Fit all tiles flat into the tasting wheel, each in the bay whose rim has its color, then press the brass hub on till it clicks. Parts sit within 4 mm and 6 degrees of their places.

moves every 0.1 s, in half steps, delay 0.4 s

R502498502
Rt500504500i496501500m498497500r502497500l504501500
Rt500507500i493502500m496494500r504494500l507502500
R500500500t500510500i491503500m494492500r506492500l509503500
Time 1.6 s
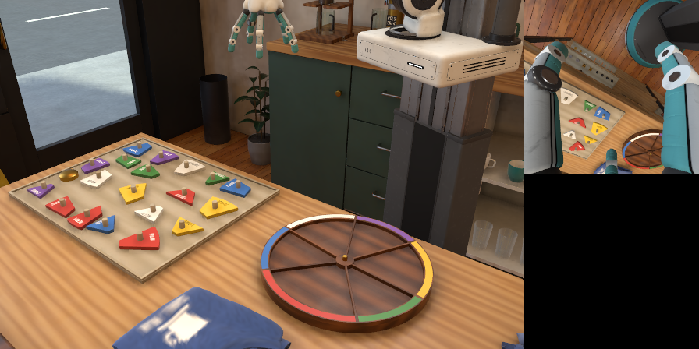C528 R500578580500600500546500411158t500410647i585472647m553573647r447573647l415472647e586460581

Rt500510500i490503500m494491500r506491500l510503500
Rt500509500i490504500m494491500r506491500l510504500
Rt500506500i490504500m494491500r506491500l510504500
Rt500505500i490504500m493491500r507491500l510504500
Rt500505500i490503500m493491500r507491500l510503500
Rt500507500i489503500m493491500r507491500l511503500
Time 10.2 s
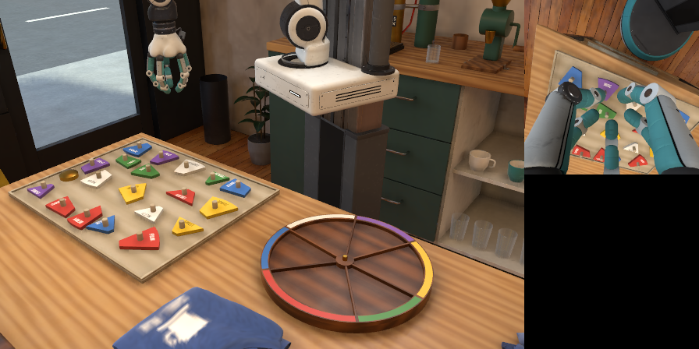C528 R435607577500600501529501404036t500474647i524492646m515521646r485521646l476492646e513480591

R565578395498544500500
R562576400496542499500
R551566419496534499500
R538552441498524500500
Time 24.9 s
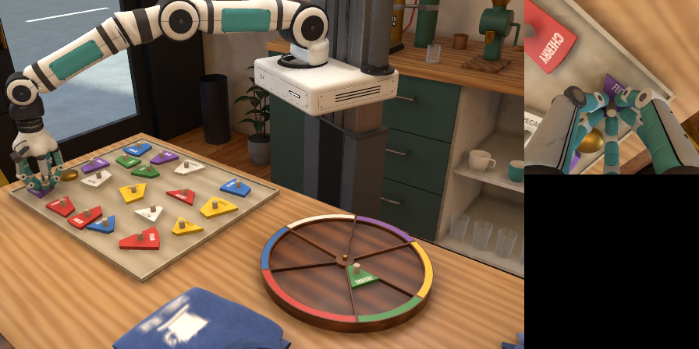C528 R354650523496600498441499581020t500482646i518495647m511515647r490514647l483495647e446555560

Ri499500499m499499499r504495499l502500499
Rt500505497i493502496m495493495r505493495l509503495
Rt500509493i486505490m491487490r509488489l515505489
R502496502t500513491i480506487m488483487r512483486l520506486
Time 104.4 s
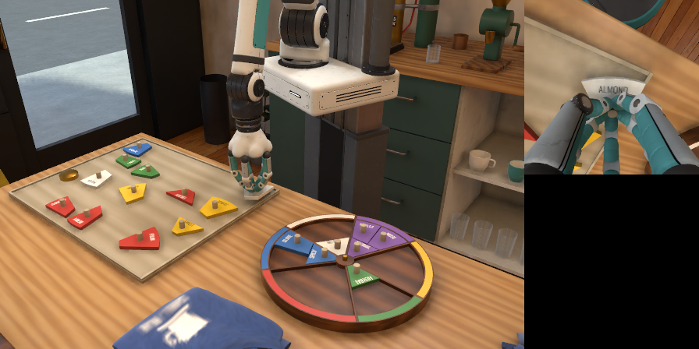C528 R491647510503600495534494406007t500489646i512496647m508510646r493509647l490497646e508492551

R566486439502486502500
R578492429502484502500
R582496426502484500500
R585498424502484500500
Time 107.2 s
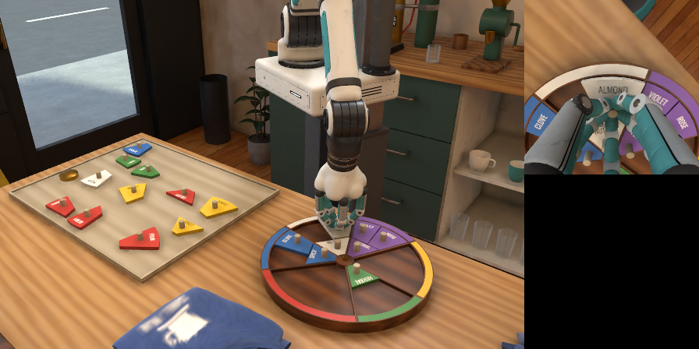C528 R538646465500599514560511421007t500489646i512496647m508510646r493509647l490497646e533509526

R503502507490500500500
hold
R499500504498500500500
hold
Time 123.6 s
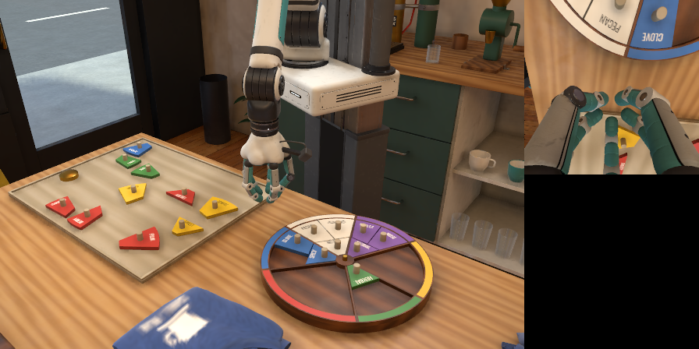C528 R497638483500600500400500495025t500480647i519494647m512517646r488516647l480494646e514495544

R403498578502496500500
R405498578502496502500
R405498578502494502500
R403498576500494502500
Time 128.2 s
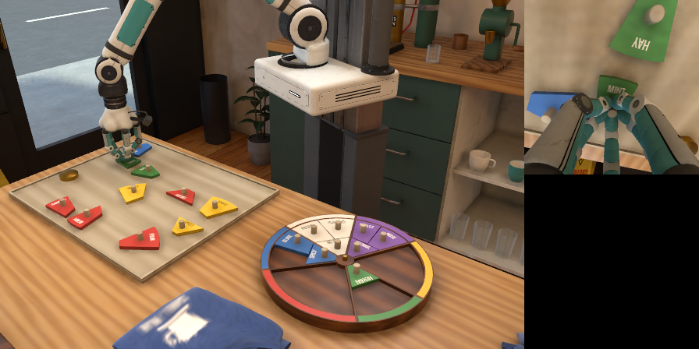C528 R398650562500600500403500476009t500488647i512496648m508511647r492510647l489496647e462510577

R504460499
R509456491500502500500
R524460477500504500500
R541468460500506500500
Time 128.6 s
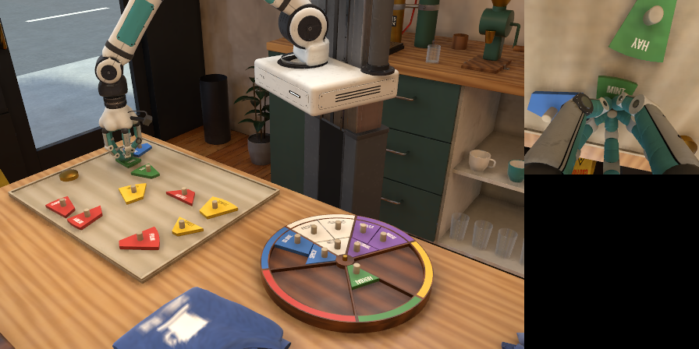C528 R398649562500600500403500476008t500489646i511496647m507510646r493510647l489496647e463509577

R560478439500508500500
R577486423500510500500
R586494414500512500500
R589496413500514500500t500510495i484506491m492488492r509487491l514504491
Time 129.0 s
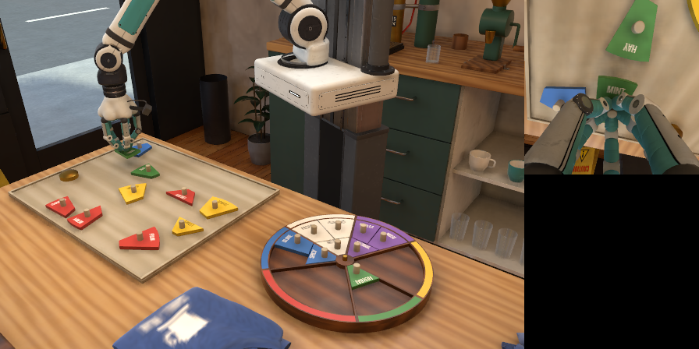C528 R400641559500600500403500477008t500489646i511496647m507510646r493510647l489496647e468504577

R589498411498514498500t500511493i482507489m490487490r511485489l516505489
R589498411498514498500t500513493i481507488m489486489r512484488l518505488
R589498411498514500500i481507487
R589498411498512500500t500512493m490485489
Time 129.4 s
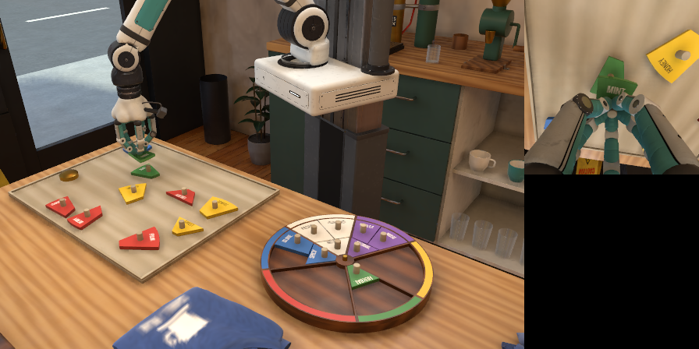C528 R415638543499600501401499485008t500489646i511496647m507510646r493510647l489496647e477498570

R589498411498512498500
R589498411498514498500
R589500411498514500500
R589500411500514500500
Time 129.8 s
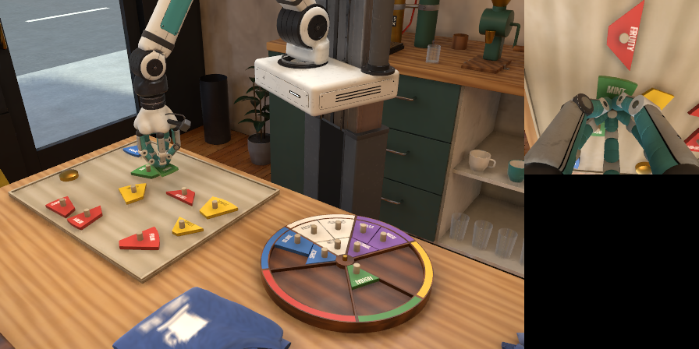C528 R435637523499600501400499495007t500489646i511497647m507510646r493510647l489497646e487496562

R589498411500514498500
R589498411498514498500
R589498411498514500500
R589498413498514500500
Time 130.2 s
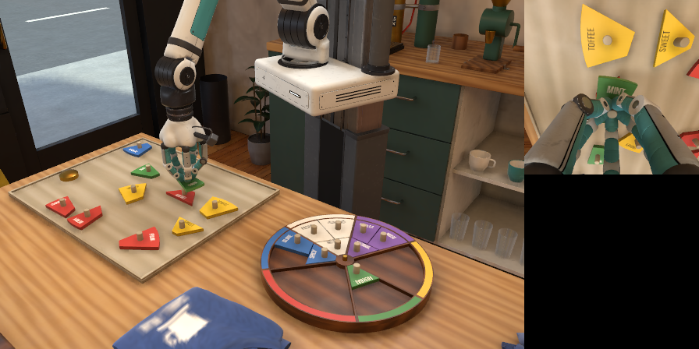C528 R454638503499600501400499505007t500489646i511497647m507510646r493510647l489497646e495496553

R589498411498514500500
R589498411498512498500
R589498411498512498500
R589498411498514500500
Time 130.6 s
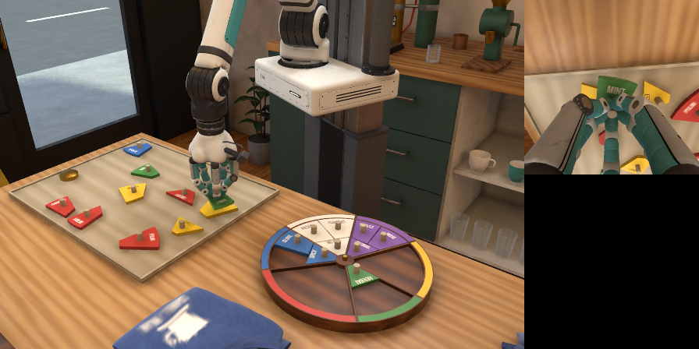C528 R474638483499600501401499516007t500489646i511497647m507510646r493510647l489497646e504498543

R589498411498514500500
R589496413498514500500
R589496413498514500500
R589498411498514500500
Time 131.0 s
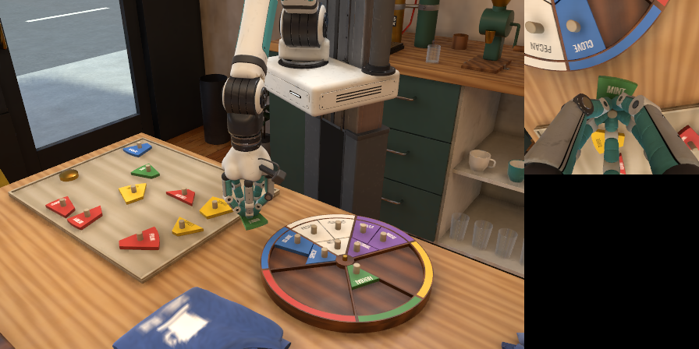C528 R493638463500600501403499526007t500489646i511497647m507510646r493510647l489497646e512504533

R589500411498514498500
R589500413498512498500
R586502416498512500500
R581506422498512500500
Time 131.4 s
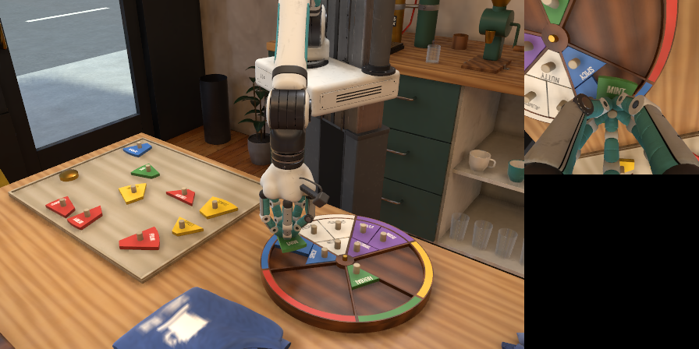C528 R512637442499600501407499536007t500489646i511497647m507510646r493510647l489497646e521513523

R567510436498510500500
R548514453498508500500
R528518474
R514520488498502500500
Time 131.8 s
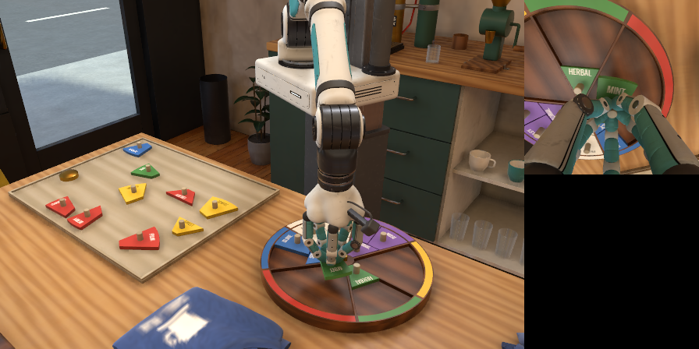C528 R531638423500600501411499546007t500489646i511497647m507510646r493510647l489497646e530528513

R505514497
R502510502
hold
R499500504
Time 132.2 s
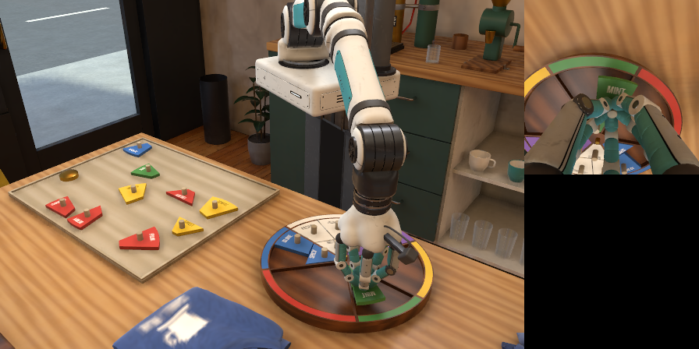C528 R543642411500600501414499551007t500489646i511497647m507510646r493510647l489497646e535545507

hold
hold
R499500504492502499500
R501502508484504498500
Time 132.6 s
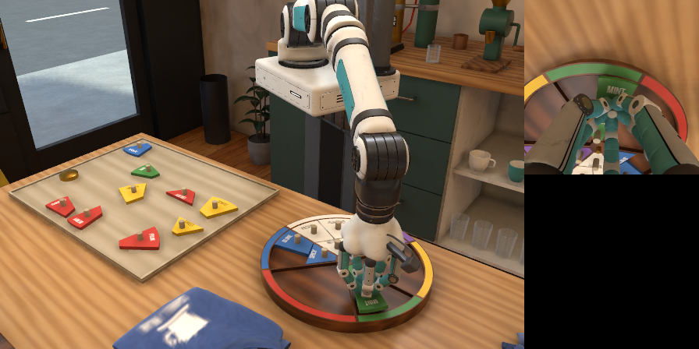C528 R543645411500600500414499551007t500489646i511497647m507510646r493510647l489497646e535548507

R500502510483504495500
R500504512483502495500
R498504512488500498500
R496502510
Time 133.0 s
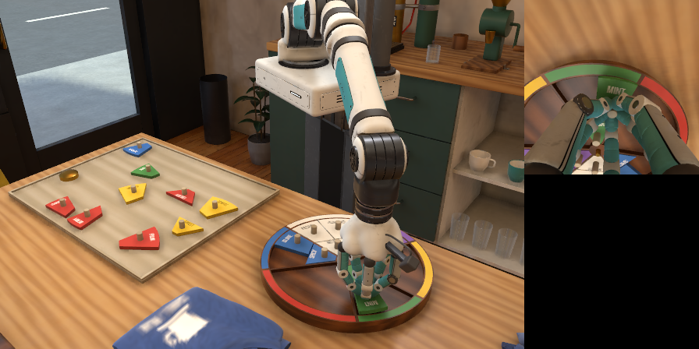C528 R543645410500600496415502552007t500489646i511497647m507510646r493510647l489497646e535546507

R497502504508500501500
R500506498516500502500
R501506494517500505500
R499504496515500504500
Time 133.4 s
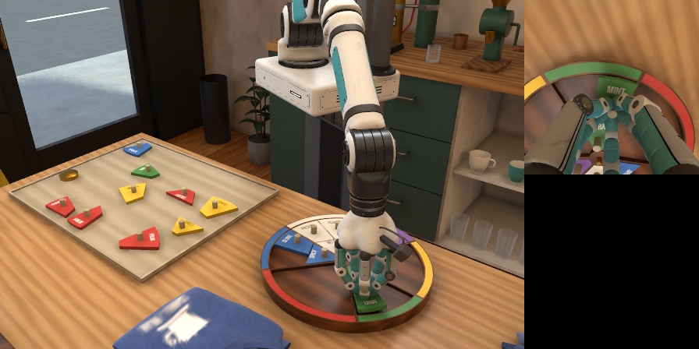C528 R543646412502599486415509552007t500489646i511497647m507510646r493510647l489497646e534535510

R498500500510500502500
R500500502
hold
R500500502500500500500
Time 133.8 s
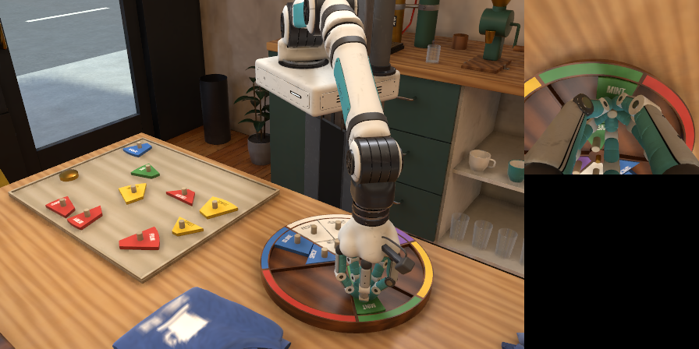C528 R543648411500600497415502553007t500489646i511497647m507510646r493510647l489497646e535543508

hold
hold
Rt500509494i486506491m492489492r509488491l513505491
Rt500503498i495502497m497496497r503496497l505502497
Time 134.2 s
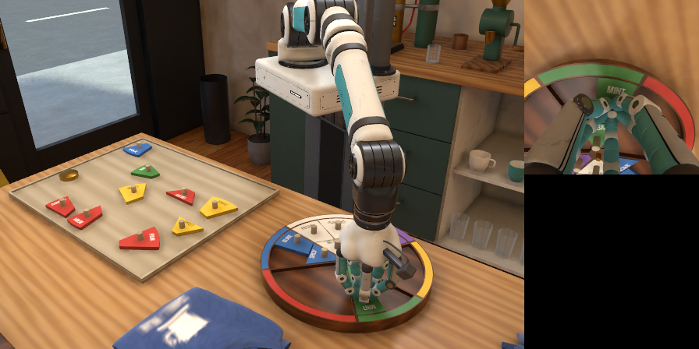C528 R543648411500600500415500553007t500489646i511497647m507510646r493510647l489497646e535548507

Rt500499500i501500500m501500500r500501500l500499500
Rm501500500l500499500
Rt500499500i501500500m501501500r500501500l500500499
Rl500500499
Rt500497499i503499499m502502499r498502499l498499499
Rt500497500i504499500m502503500r498503500l497499500
Rt500497500m501502500r498503500l497499500
Rl498500500
R499496504m499499500r499502500l499500500
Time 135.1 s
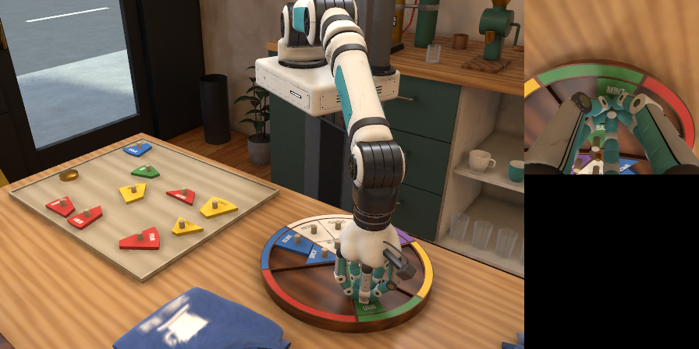C528 R543648411500600500415500553012t500487647i512496647m509512646r491512647l487496647e535549506

R499486504l501500500
R499474504l501500500
R497466506r501499500
R492462513t500498500i502499500m502502500r500501500l498499500
R478464527t500496500i504498499m503504500r499502500l496499500
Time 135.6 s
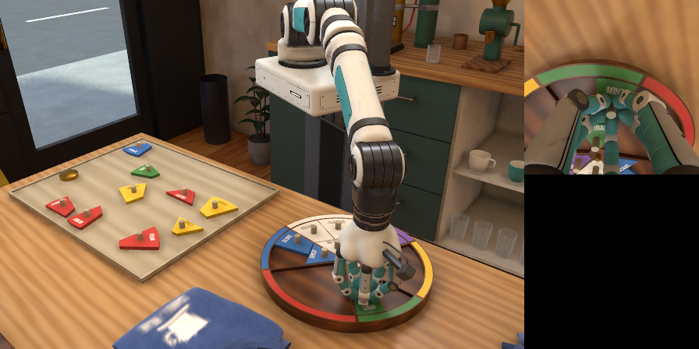C528 R543648411500600500415500553018t500484646i515495647m510514646r489514647l484495646e535549506

R463470543500502500500
R442480562i502499500
R427486580502504500500
R419492589
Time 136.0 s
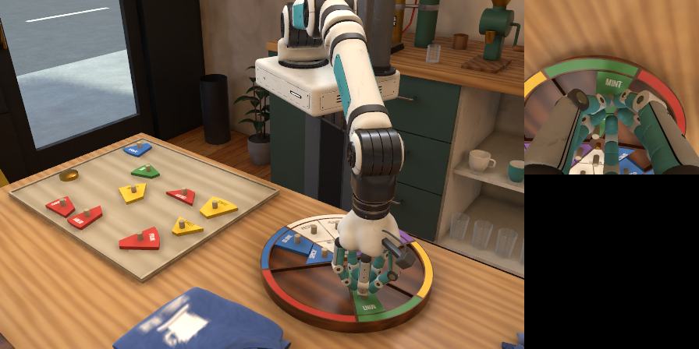C528 R542642412500600500415500553017t500484646i516495647m509513646r490514647l485495646e534543508

R415496590500504500500
R413498592
R414498594502504500500
R415498592
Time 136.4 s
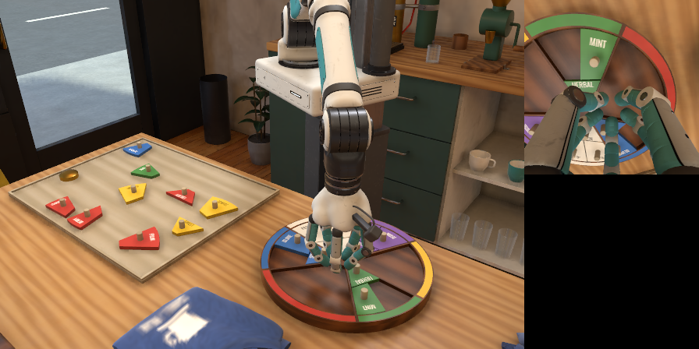C528 R530638424500600500416500555024t500480646i519494647m512516646r488516647l481494646e529526514

R415496592502504502500
R415496592
R415498592500504500500
R415498592500504500500
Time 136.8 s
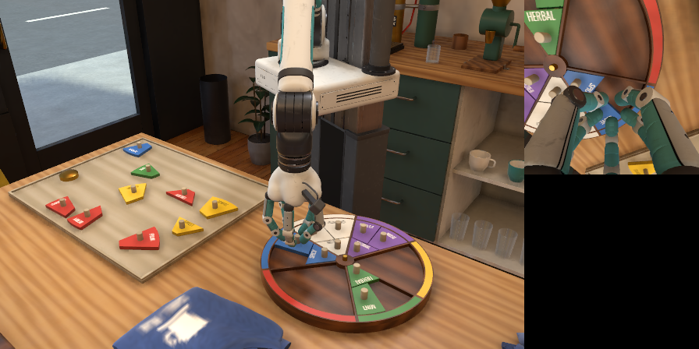C528 R511638444500600500418500557025t500480646i519494647m512517646r488517647l481494646e520512524

R414498594
R414498594502502502500
R415500592502504500500
R415502592500504500500
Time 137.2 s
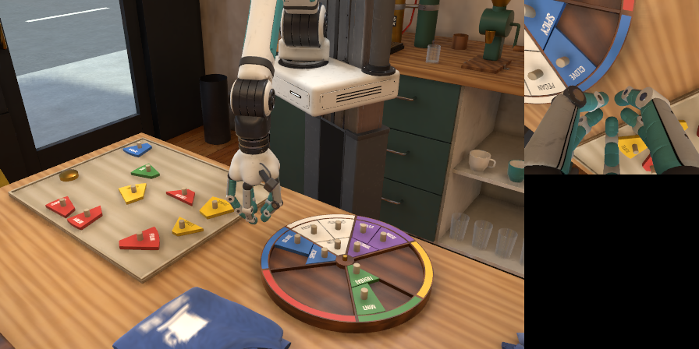C528 R492638464500600500419500559025t500480646i519494647m512517646r488517647l481494646e511503534

R415502592500504502500
R417504590500504502500
R422508583502504500500
R437512567
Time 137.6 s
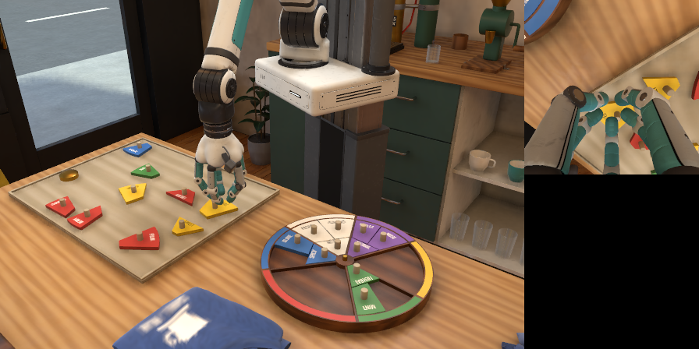C528 R473638484500600500421500561025t500480646i519494647m512517646r488517647l481494646e503498544

R454512551
R473510532500502502500
R489506517
R497502508
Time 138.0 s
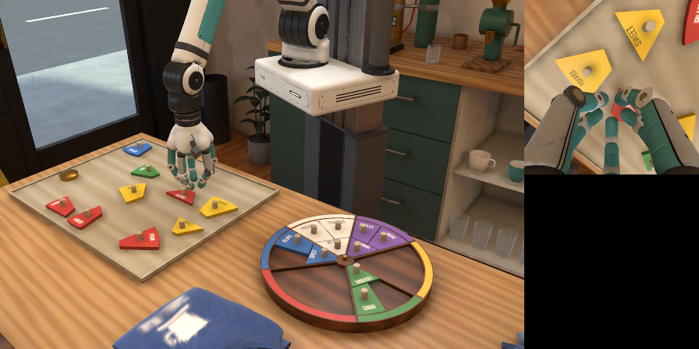C528 R455639503501600500423501563025t500480646i519494647m512517646r488517647l481494646e494497552

hold
hold
hold
R502506502
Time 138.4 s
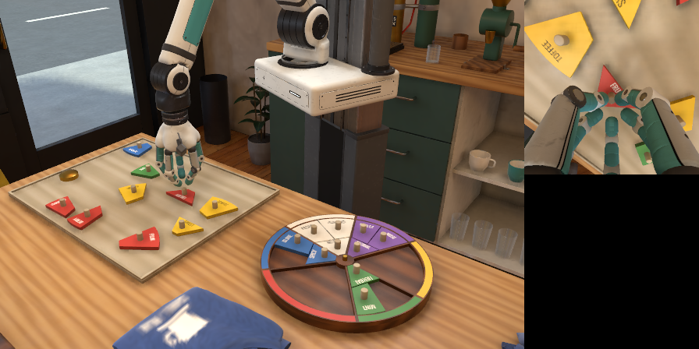C528 R448642510500600500423500564025t500480646i519494647m512517646r488517647l481494646e490497554

R503516505
R503524505
R501528504
R501524504
R501518504
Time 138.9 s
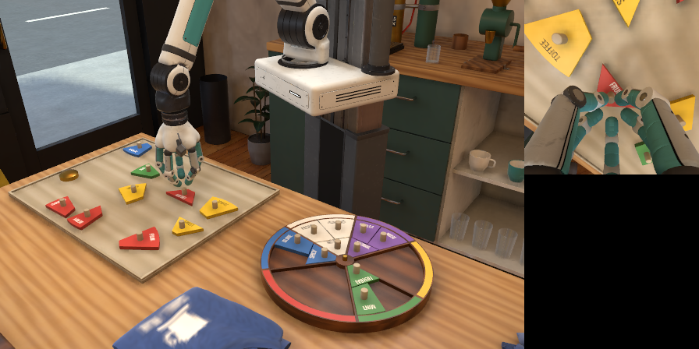C528 R448642510500600500423500564025t500480646i519494647m512517646r488517647l481494646e490498554

R502510502
R500504502t500501500i498501500m500499500r501498500l501500500
R500500502t500505500i495502500m498497500r503496500l504501500
Rr503496500
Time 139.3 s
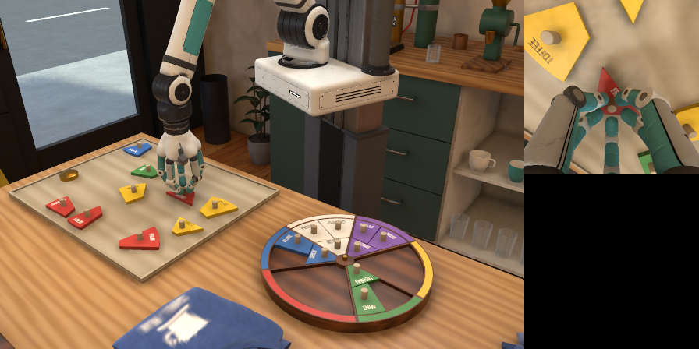C528 R448648511500600500423500564025t500480646i519494647m512517646r488517647l481494646e487501551

Rt500505500i495502500m497497500r503496500l505501500
R502498502t500505500i494502500m497497500r503495500l505502500
Rt500504500i495502500m497497500r503495500l505502500
Rt500505500i494502499m498496500r503495499l505502500
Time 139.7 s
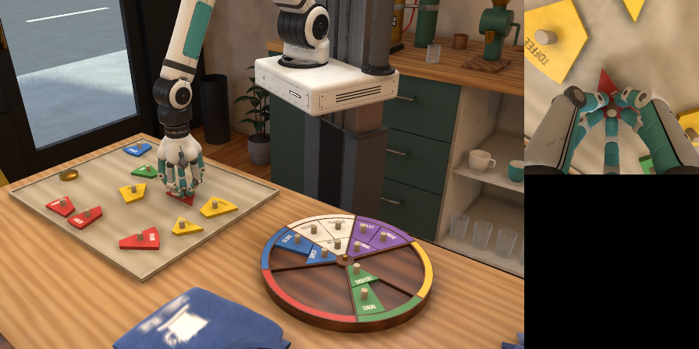C528 R448650511500600500423500564022t500481646i518494647m512516646r489515647l482494647e487502550

Rt500499500i499500499m498496500r501499499l505502500
Rm497496500l501500499
Rt500506497i491503495m496495496r506492495l508502495
Rt500511495i484505491m492490492r510486491l514505491
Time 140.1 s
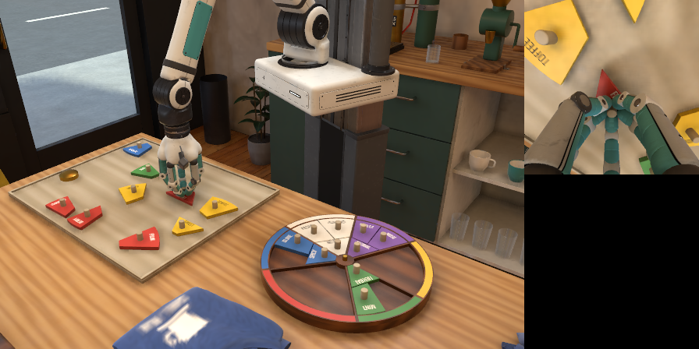C528 R448650511500600500423500564012t500487647i513496648m509513646r492511648l487496647e487502550

Rt500515492i478507487m489485487r513482487l520507487
R500496502
R500484502
R502472502m490486489l518506488
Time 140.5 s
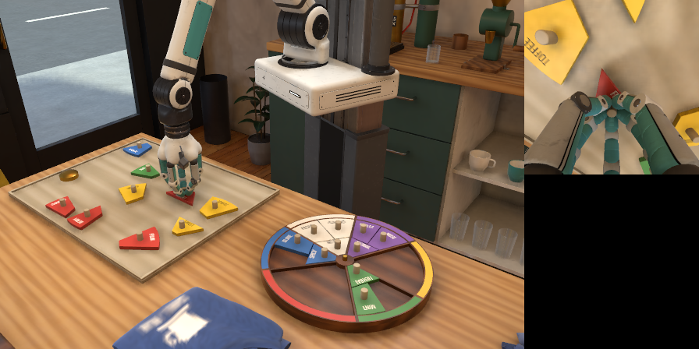C528 R448650511500600500423500564010t500487647i512496647m508510647r492511647l488496647e487502550

R506460499
R511456494
R524460477
R541468460
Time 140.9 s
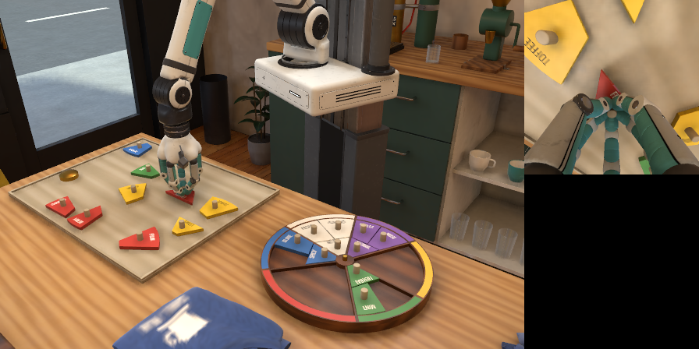C528 R448649511500600500423500564007t500489646i511497647m507510646r493510647l489496647e487501551

R562478439
R580486426
R590492417
R592496413
